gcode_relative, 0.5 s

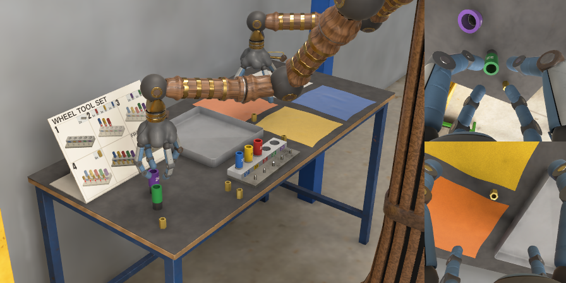R 732 -246 143, 0 0 -100, 36 93 0, 195, tips 0 -110 179, 109 0 179, 0 109 179, -109 0 179. L 606 455 139, -1 -1 -100, -29 -96 1, 56, tips 0 38 179, 37 0 178, 0 -38 179, -38 0 179. Base. Camera -614 1698 1166, 55 -69 -47, -78 -63 0

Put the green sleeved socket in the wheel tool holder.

T1 G91 G1 X3.7 Y-1.6 Z-7.8 A-0.1 B0.2 C-1.5 S195.4
T2 G91 G1 X1.8 Y11.9 Z-28.5 A0.2 B0.0 C10.0 S55.7
